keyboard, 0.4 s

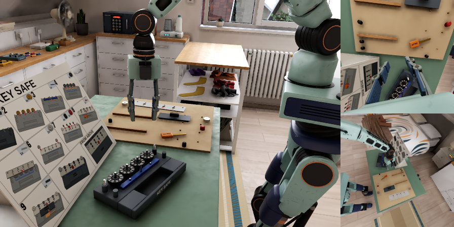R -69 362 827, 0 100 1, 98 0 19, 55. Base. Camera 476, 2 40 92, 100 -5 0

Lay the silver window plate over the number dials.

> d14 w109 q22 z4
